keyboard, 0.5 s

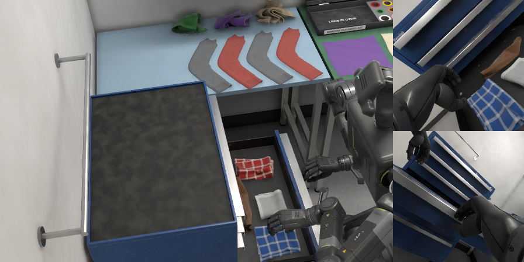R 352 1655 1309, -74 67 -9, -66 -74 -9, 13, tips 15 33 125, 21 61 126, 4 60 125, -13 61 122, -27 64 109. L 202 1574 1025, -34 94 4, 93 35 -12, 44, tips 15 -17 124, 21 -77 125, 4 -76 125, -13 -77 122, -28 -79 109. Base. Camera 2286, -4 72 70, 100 6 0

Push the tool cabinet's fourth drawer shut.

R> a37 f1 s6 k1 z3 middle 0 0 1 L> x1
